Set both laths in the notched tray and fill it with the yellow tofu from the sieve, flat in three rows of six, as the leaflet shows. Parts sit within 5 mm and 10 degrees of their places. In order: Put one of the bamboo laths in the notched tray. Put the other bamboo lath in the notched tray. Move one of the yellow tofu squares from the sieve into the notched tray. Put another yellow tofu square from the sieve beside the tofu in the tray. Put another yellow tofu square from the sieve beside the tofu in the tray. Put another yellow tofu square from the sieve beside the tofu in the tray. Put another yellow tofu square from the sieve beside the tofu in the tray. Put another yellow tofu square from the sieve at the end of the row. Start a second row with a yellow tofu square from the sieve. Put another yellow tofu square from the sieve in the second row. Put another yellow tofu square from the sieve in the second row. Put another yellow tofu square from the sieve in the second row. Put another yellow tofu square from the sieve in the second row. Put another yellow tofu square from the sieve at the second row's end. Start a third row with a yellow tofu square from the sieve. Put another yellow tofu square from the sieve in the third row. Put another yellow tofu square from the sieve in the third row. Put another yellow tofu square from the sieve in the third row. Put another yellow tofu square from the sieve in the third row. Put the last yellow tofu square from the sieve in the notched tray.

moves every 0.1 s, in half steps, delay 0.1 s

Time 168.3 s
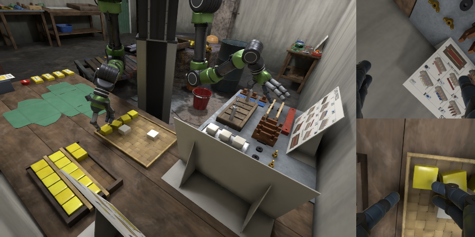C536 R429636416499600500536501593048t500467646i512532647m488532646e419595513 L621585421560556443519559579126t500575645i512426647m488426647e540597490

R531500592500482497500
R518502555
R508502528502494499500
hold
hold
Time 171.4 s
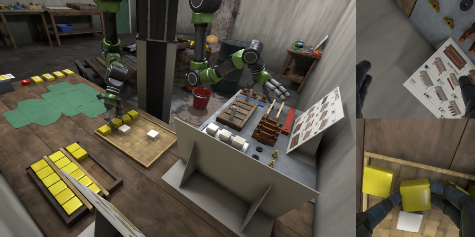C536 R435641430500600500527500596041t500471645i512529647m488529647e409589528 L621585421560556443519559579126t500575645i512426647m488426647e540597490

R480462388500518500500
R475482369501522502500
R471494359501524502500
R470496357500524503500
R471498359498524501500
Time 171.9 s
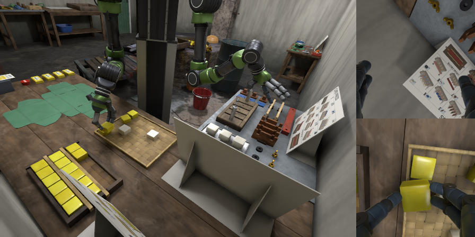C536 R430633407500600501540499592041t500471645i512529647m488529646e420597506 L621585421560556443519559579126t500575645i512426647m488426647e540597490

R471498362498524501500
R472500366498524501500
R477502380498520501500
R480504403498516501500
R487504435497512500500
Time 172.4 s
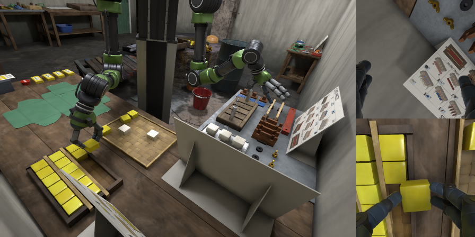C536 R424634378500600501555499583041t500471645i512529647m488529646e425597476 L621585421560556443519559579126t500575645i512426647m488426647e540597490

R493502467
hold
R499498498
hold
hold
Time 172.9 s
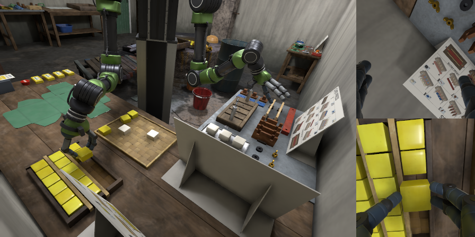C536 R423634369500600500559500580041t500471645i512529647m488529646e425595468 L621585421560556443519559579126t500575645i512426647m488426647e540597490

hold
hold
R498510504
R498522504
R497534505
R497540503
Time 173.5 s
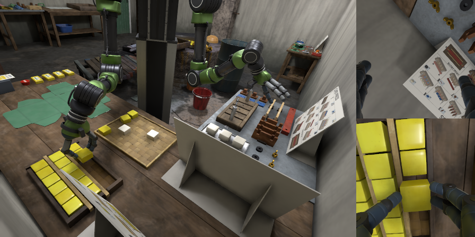C536 R423637369500600500559500580041t500471645i512529647m488529646e425595468 L621585421560556443519559579126t500575645i512426647m488426647e540597490

R498540504
R498536504
R500528506
R498520504
hold
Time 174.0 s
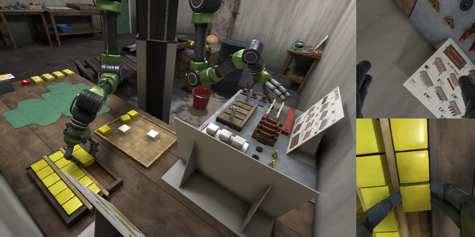C536 R422644370500600500559500580041t500471645i512529647m488529646e425595470 L621585421560556443519559579126t500575645i512426647m488426647e540597490

hold
hold
hold
Rt500504499i500497499m500497500
Rt500499500i500499500m500499500
Rt500498500i500502500m500502500
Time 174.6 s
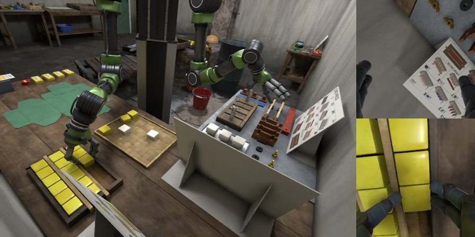C536 R422645370500600500559500580041t500471646i512529647m488529647e425596470 L621585421560556443519559579126t500575645i512426647m488426647e540597490

Rt500497500i500503500m500503500
hold
Rm500501500
R500484503
R501460507
R502444536
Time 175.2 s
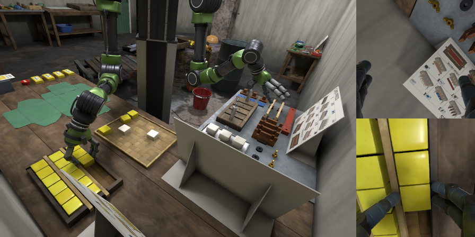C536 R422645370500600500559500580047t500467646i512532647m488532647e425596470 L621585421560556443519559579126t500575645i512426647m488426647e540597490

R505448583502498499500
R507464625
R510482652502496499500
R509492661
R508498659500496500500
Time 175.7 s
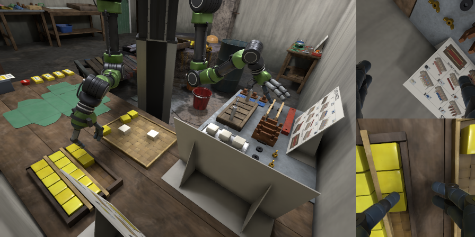C536 R424636387500600500559500581047t500467646i512532647m488532647e424598486 L621585421560556443519559579126t500575645i512426647m488426647e540597490

R507500644
R507502618
R505500583
hold
hold
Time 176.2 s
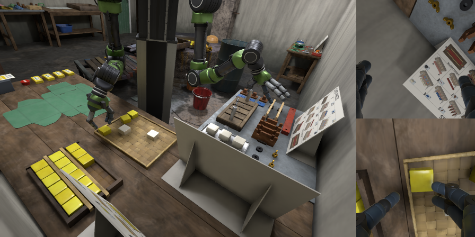C536 R426636415500600500557500582047t500467646i512532647m488532647e418595513 L621585421560556443519559579126t500575645i512426647m488426647e540597490

hold
R500500503
hold
R500502503500498500500t500498500i500501500m500502500
R498518504
